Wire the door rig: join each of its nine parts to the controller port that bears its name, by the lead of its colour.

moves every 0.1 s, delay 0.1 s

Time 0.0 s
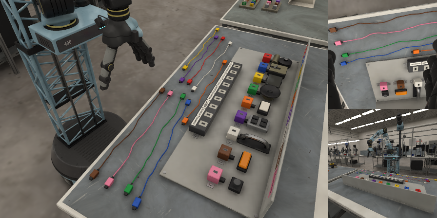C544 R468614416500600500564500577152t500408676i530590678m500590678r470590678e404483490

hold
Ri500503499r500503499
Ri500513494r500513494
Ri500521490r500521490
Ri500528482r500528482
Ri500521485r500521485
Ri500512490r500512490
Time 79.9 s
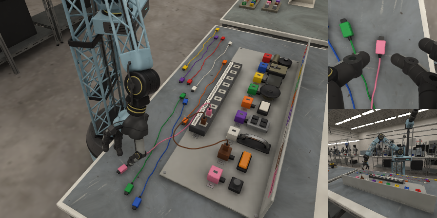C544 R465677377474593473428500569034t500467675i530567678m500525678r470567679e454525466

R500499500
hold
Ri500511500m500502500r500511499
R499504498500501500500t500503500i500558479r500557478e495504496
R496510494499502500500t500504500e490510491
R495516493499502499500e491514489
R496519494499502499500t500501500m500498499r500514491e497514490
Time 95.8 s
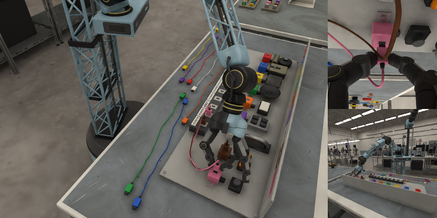C544 R543671365482586452590496457014t500481675i530594677m500517678r470594677e521547488

R499503499
R500503500
R500504500
R500504500
Rt500521491i500501500m500467483
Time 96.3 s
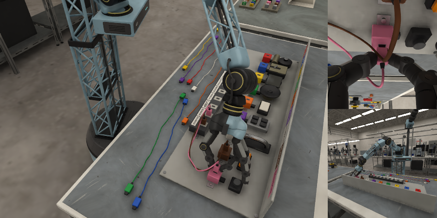C544 R543672365481586452590496457013t500481675i530594677m500517678r470594677e522548487

R500503500t500525488m500462479
Rt500528486m500457474
Rt500532483m500453469
Rt500536479m500447462
R500505500
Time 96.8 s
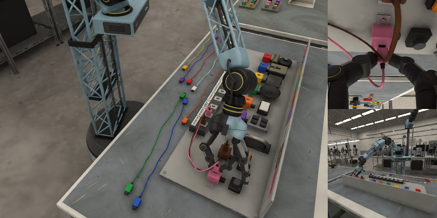C544 R543673365481586452590496457013t500481675i530595676m500517677r470594677e522549487

R500507500
R500509500t500535480
R499511500
R499512499
R499513500
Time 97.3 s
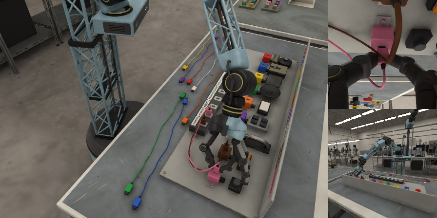C544 R543674365481586452590495457012t500482674i530595676m500518677r470594677e522549487

hold
R500511500
R500506500
R500503501
hold
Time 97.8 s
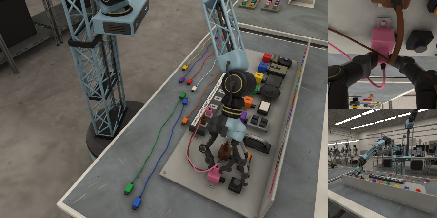C544 R543675364481586452590495457012t500482674i530595676m500518677r470594677e522550487

R500502500
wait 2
Rt500531484i500502499m500451468r500503498
Rt500515493i500514492m500471485r500515492
Rt500496500i500522487m500499498r500522488
R500503501t500489502m500510501r500520488
Rt500488502i500516489m500512501r500516489
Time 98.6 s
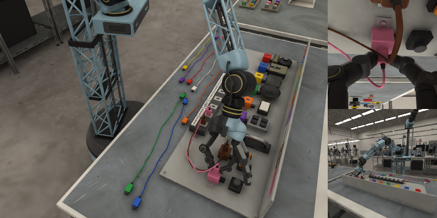C544 R543674364481586452590495457013t500481674i530601673m500518677r470602673e522550487

Rt500488502i500511491m500512501r500510491
Rt500495501m500505501r500510491
Rt500499500m500500501
Ri500504497m500498500r500505496
Rr500505496
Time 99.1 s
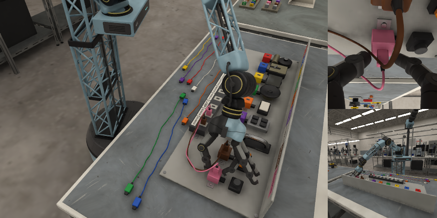C544 R543675365481586452590496457037t500469676i530622660m500530679r470620661e522550487

Ri500503497
Ri500501499
hold
R501496501
R503490504
R505480509
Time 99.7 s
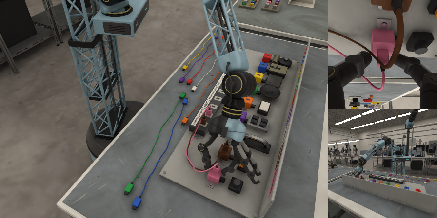C544 R543675365481586452590496457035t500470676i530625657m500528678r470623658e522550487

R507468515
R509459519
R509455522e500469526
R507458521
R506462518
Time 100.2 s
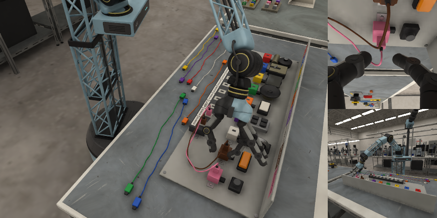C544 R547659372482586452590495457035t500470676i530625657m500528678r470623658e522537496

R503470513
R502480509
R501490505
R501496502
hold
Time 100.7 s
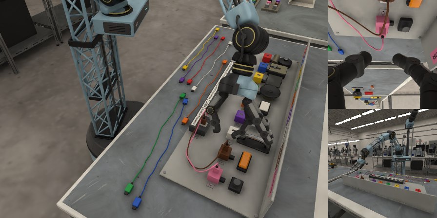C544 R548645379481586452590495457035t500470676i530625657m500528678r470623658e520528503

hold
hold
Rt500498500i500487510m500497500r500493505
Ri500479515r500485512
Ri500480514r500489509
Ri500478513r500486509
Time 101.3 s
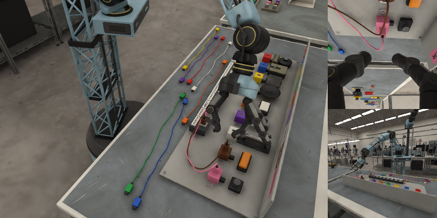C544 R549645379481586452590496457034t500469676i530615664m500526678r470615665e520528503

Rt500499500i500477511r500477513
Ri500476510r500477512
Ri500476508r500476510
Ri500479506r500475508
Ri500483503r500475507
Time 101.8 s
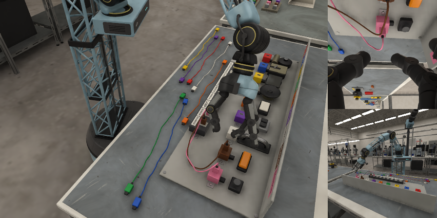C544 R549645379481586452590496457034t500467676i530582681m500525678r470586682e520528503

Ri500487501r500475505
Ri500491500r500474503
Ri500491500r500474502
R500500502i500491499r500474500
R502499510i500492499r500475498
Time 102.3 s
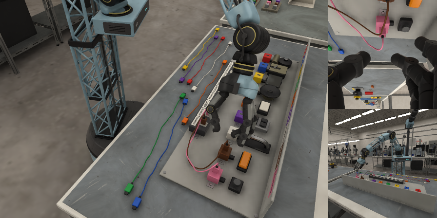C544 R549645379481586452590496457034t500468676i530562684m500525678r470552689e520528503

R506499521501499500500i500492498r500475497
R511498537502497501500i500493498r500475495
R513498550503496502500i500493498r500476493
R516498558506493503500i500492498r500482494
R516498560508490504500i500493497r500487494
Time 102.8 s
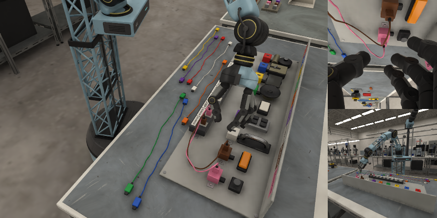C544 R552644392482587454592498460034t500467676i530548682m500525678r470511685e521522512

R516498559510487504500i500493497r500491494
R516499560512485504500i500495498r500493495
R516498561513484504500r500493495
R515498560513484504500r500493494
R515498559513483504500r500494494
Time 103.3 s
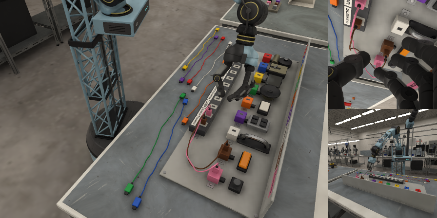C544 R561644424486592465598509483034t500467676i530539679m500525678r470495677e516511523

R515498560513483503500r500495494
R514498560513482502500r500495494
R514497560513482501500r500495494
R514496560513482501500r500495494
R514496560512482500500r500496494
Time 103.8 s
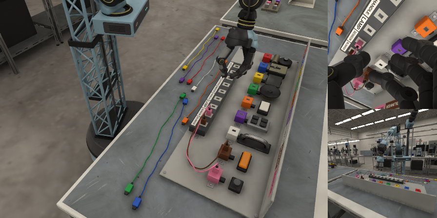C544 R568643455490598480598514516034t500467676i530539679m500525678r470486667e507502528

R513496560512482499500r500496494
R513496560512482499500r500497494
R513495560512482498500r500497493
R513496561512481498500r500497493
R512498561512481497500r500497493
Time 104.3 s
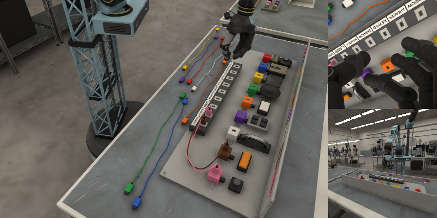C544 R575641486494600497587507548034t500467676i530539679m500525678r470480658e501497531

R512502560512481496500r500497493
R512509558511481495500r500498493
R511515558511481495500r500498493
R510525555511482494500r500498493
R511533551510484494500r500498493
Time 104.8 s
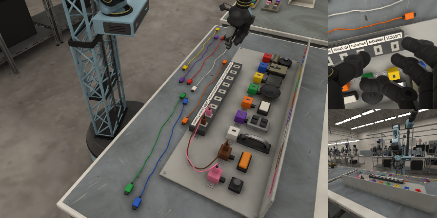C544 R580643517499599514566490575034t500467676i530539679m500525678r470475647e499496531

R509541545508487495500r500499493
R509545540506490496500r500499493
R508545534504494497500r500499493
R507541528502497498500r500500493e528522498
R505530520r500500493
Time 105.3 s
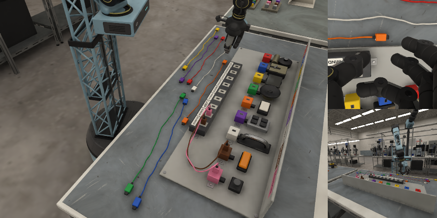C544 R585663540501597526548477585034t500467676i530539679m500525678r470473636e511506524

R503519513r500500493
R502509506r500500493
Rr500501493
Rr500501493
Rr500501494
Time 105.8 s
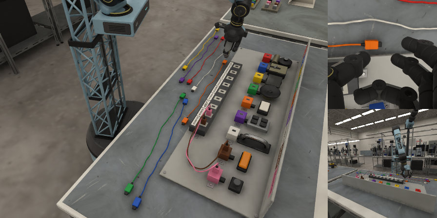C544 R587673546502597526547476585034t500467676i530539679m500525678r470474625e518511525

hold
R501503499
R502506498
R502511497500499499500
R502514497
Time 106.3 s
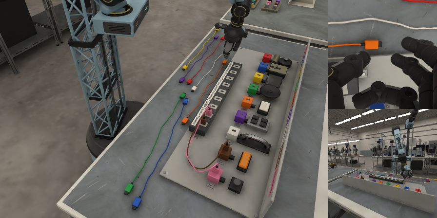C544 R587674546502597526547476585034t500467676i530539679m500525678r470475619e518512525

R501515498
R501514499
R501512499
R500511499
R500510500
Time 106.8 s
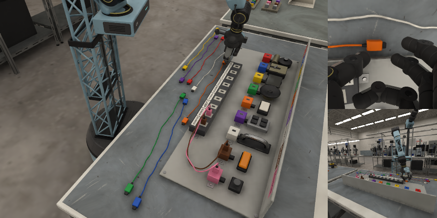C544 R588680545503596526546476585034t500467676i530539679m500525678r470475619e522517522

R500508500
R500506500500500500500
R500505500
R500504500
R500502500
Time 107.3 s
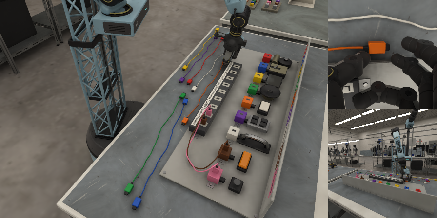C544 R588685545503596526546476585034t500467676i530539679m500525678r470475619e524520521

R498501501
R497501502t500499500
R495501504
R493501505
R492501506t500498500
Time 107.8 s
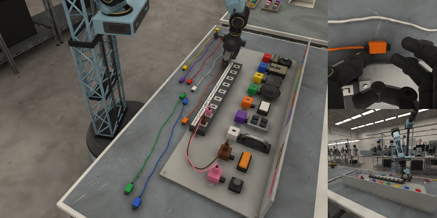C544 R587685546503597526546476585034t500468676i530539679m500525678r470475619e524520521

R491501506
R490501507t500497501
R490501507
hold
Rt500497502
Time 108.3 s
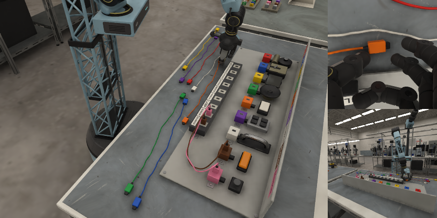C544 R583685548503597526546476586034t500468675i530539679m500525678r470475619e523518522

R499501501t500498502
hold
R499500501
R500493500t500498500
R500483499501501501500t500499499
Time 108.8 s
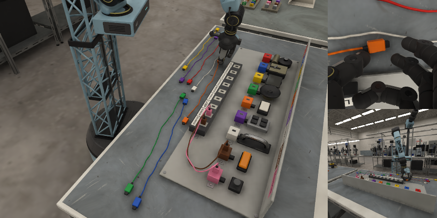C544 R582685549503597526546476586034t500467677i530539679m500525678r470475619e523518523

R500474499499508502500
R499471501497517504500t500501499
R499476503496524506500
R498483502495528507500
R498488501494529507500
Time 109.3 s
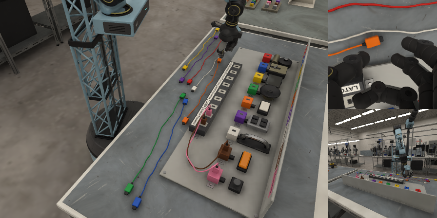C544 R582674549503597522564481575035t500467676i530539679m500525678r470475619e517509531

R497489502494530507500
R496489502494530506500
R495490501494530505500e497490543
R494496501493530504500e501495542
R494504502493530504500e505500538
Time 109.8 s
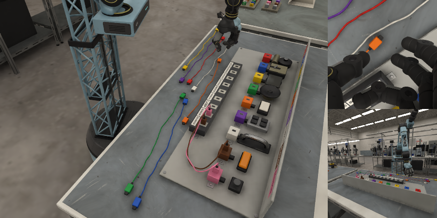C544 R580668549501599512594495532035t500467676i530539679m500525678r470475619e516502551

R496509501493530503500e508505536
R497512500493530502500e510508536
R498512501494527501500e510509533
R498512502495523501500
R499513500496515500500
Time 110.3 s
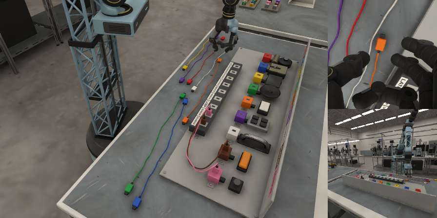C544 R578672549499600501598501480035t500467676i530539679m500525678r470475619e520505569

R499512500497508500500
R499508500499504500500
hold
hold
hold
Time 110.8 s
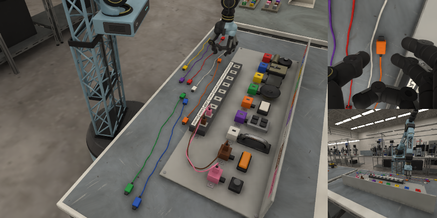C544 R578677550499600497594500465035t500467676i530539679m500525678r470475619e523508575

Rt500502500i500534502m500501500r500512528
Rt500505500i500586478r500573563
Rt500503499i500580478m500496498r500647535
Rt500501500i500554476m500501500r500639509
Rm500501500
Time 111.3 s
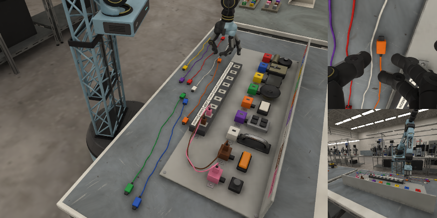C544 R578677550499600497594500465032t500470676i530608669m500525678r470532680e523508575

Rt500502500r500523487
R499501499r500507494
R499507498500499501500t500502500i500502498r500503497
R498513497
R498517497500499501500
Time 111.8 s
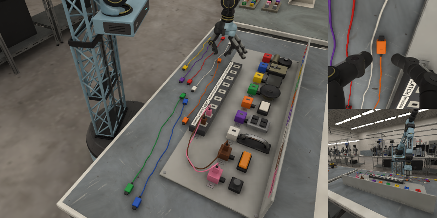C544 R577677549499600497594500465031t500471676i530623659m500525678r470622659e524509574

R498518497500499501500
R499516498
R500514499
R500509500
R500505500
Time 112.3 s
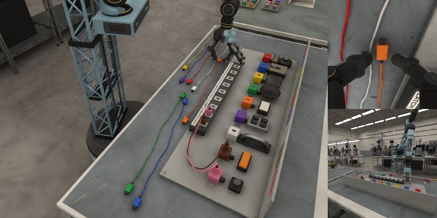C544 R577686548497600497594502467031t500471676i530623659m500525678r470624657e530514572

R500502500
hold
hold
R500501500
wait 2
Rt500501501i500502498m500500501
Rt500504500m500496500
hold
R500502500t500505500m500495500
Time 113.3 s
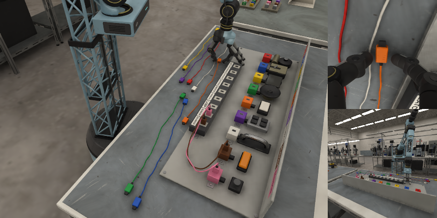C544 R577687548497600497594502467030t500472676i530623659m500525678r470624657e531515572

Rt500505500m500496500
Rt500505500m500496500
Rt500505500m500496500
Rt500505500m500496500
Rt500501500m500501500
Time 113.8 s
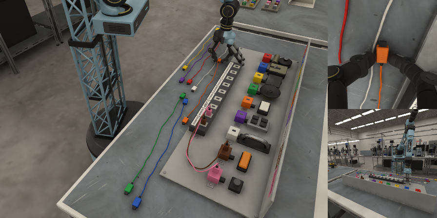C544 R577687548497600497594502467018t500477676i530622659m500519678r470624657e531515572

R500502500t500505498i500501499m500493498r500498502
Rt500510496i500498502m500485494r500493506
Rt500514495i500494505m500480492
Ri500491507r500492506
Ri500491507r500492506
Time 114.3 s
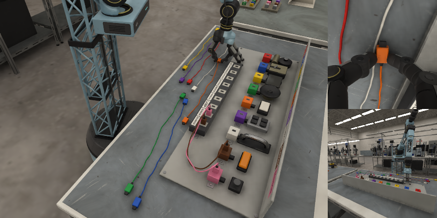C544 R576687548497600497594502467015t500479675i530618663m500517677r470619662e531515572

Ri500494505r500492506
Ri500495503r500492505
Ri500495503r500492505
Ri500494504r500492505
Ri500492505r500492505
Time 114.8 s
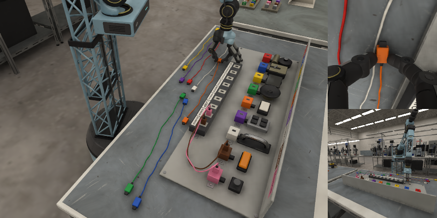C544 R577687548498600497594501467014t500480675i530612668m500517677r470611667e531515572

R499500500
R499491501r500492505
R498479504i500493504r500492505
R500464514i500494503r500492505
R501454527i500495502r500493503
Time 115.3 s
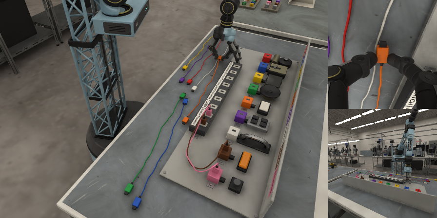C544 R577682549498600497594501467014t500480675i530604672m500517677r470603673e528512573

R501458543500501499500i500495502
R501468555i500495502r500497501
R501481561501501498500i500495502r500497501
R502489565501501497500
R502494565501502497500
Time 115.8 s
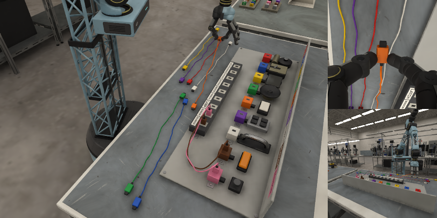C544 R577665574501600498594499465014t500480675i530596676m500517677r470596676e513501587

R502495566502502497500
R502496566502502496500e486500533
R501495561502501496500
R499494538502502496500
R499494507502502496500
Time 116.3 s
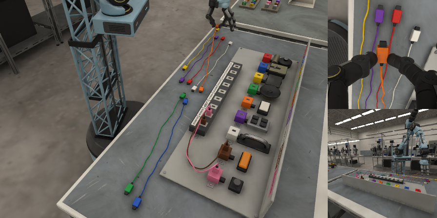C544 R578663604506600499593494463014t500480675i530595676m500517677r470595676e505500604

R499496469502502496500
R497498446502502496500
R497500437501502496500
R497500439501502496500e503493463
R497500443501502497500e503495466
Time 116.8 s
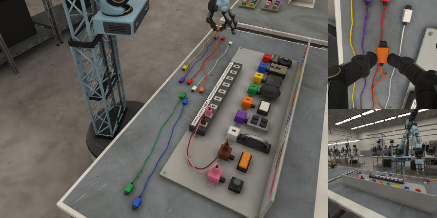C544 R577661587514599501590488459014t500480675i530595676m500517677r470595676e504496593

R497500445501502497500e502496471
R497499443501502497500e503497475
R497500439501502496500e504499477
R497501436500502496500e506501477
R496504433500502497500e509505478
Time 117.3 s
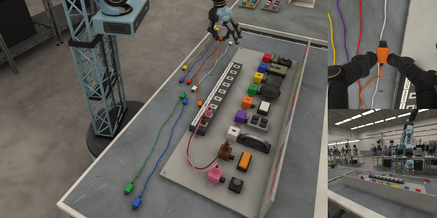C544 R576661558520598503588483455014t500480675i530595676m500517677r470595676e505494578

R497505435500502498500e513507477
R498508439500501498500e514508471
R498510443e514509465
R497514446e514511463
R498515452e513513465
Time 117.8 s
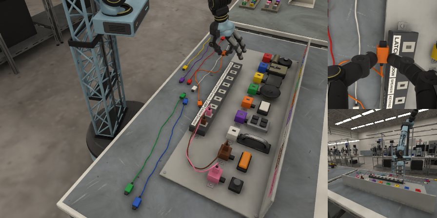C544 R575665526523597503586481454014t500480675i530595676m500517677r470595676e512498563

R498514464e511512473
R499510476e507508482
R499505489500500499500e504504491
Re501501497
hold
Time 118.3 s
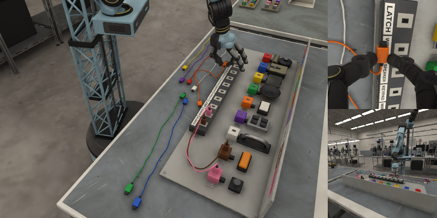C544 R574670512524597503586480454014t500480675i530595676m500517677r470595676e517503551

hold
R502502504499500500500
R504504508
R506508510
R506510508
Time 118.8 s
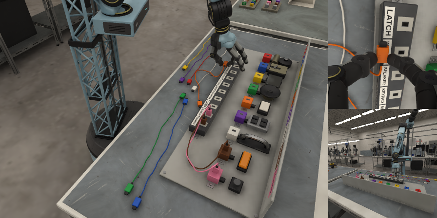C544 R575671514524597502586480454014t500480675i530595676m500517677r470595676e517503552

R504509505500499500500
R502506502
R501505500
R501505499501500499500
R500504499506499497500e499503481
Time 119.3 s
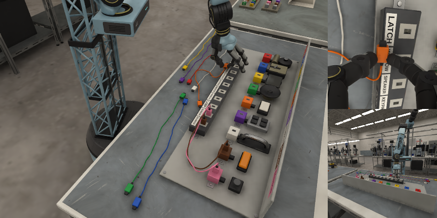C544 R577675516524597502587480455014t500480675i530595676m500517677r470595676e520506550

R499503498511498494500e498504470
R499504497515497492500
R500505497517496491500
R500504497518495491500
R500504497518496491500
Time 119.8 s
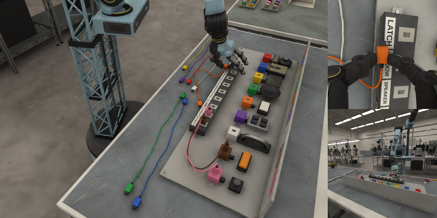C544 R577677516534591524587480454014t500480675i530595676m500517677r470595676e519508535

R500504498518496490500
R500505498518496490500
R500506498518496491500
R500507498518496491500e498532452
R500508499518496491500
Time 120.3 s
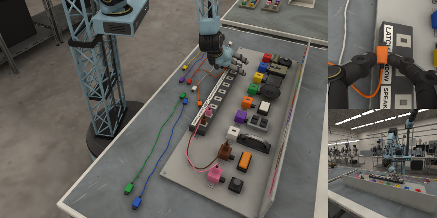C544 R577677515544573552587480454014t500480675i530595676m500517677r470595676e518518514

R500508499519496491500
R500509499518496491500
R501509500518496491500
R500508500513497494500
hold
